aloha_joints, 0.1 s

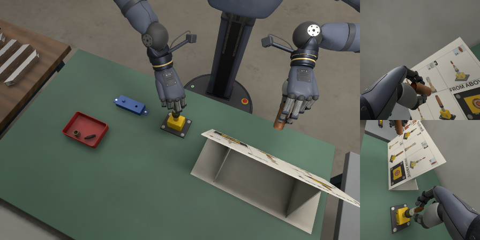R joints 119 35 -134 110 79 -26 39, 533 -94 164, 0 -1 -100, 73 68 -1, 18, tips 15 30 124, 23 63 125, 6 63 125, -10 40 66, -21 39 59. L joints 85 62 -91 138 19 -84 90, 519 220 244, 47 6 -88, -87 -12 -47, 20, tips 15 -28 124, 24 -63 125, 6 -62 125, -10 -43 56, -22 -42 51. Torso joints 776. Camera 909 49 830, -43 -15 -89, -33 94 0
[1.479, 1.079, -1.593, 2.412, 0.325, -1.462, 1.564, 0.21, 0.015, -0.028, 0.124, 0.024, -0.063, 0.125, 0.006, -0.062, 0.125, -0.010, -0.043, 0.056, -0.022, -0.042, 0.051, 2.069, 0.604, -2.339, 1.913, 1.382, -0.450, 0.685, 0.18, 0.015, 0.030, 0.124, 0.023, 0.063, 0.125, 0.006, 0.063, 0.125, -0.010, 0.040, 0.066, -0.021, 0.039, 0.059, 0.776]

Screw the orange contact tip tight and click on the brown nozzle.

[1.482, 1.076, -1.592, 2.412, 0.329, -1.466, 1.563, 0.05, 0.017, -0.045, 0.119, 0.022, -0.053, 0.122, 0.005, -0.055, 0.123, -0.010, -0.042, 0.056, -0.021, -0.041, 0.052, 1.982, 0.668, -2.235, 1.845, 1.714, -0.468, 0.122, 0.19, 0.015, 0.031, 0.124, 0.023, 0.064, 0.126, 0.006, 0.063, 0.125, -0.010, 0.040, 0.066, -0.021, 0.039, 0.059, 0.775]
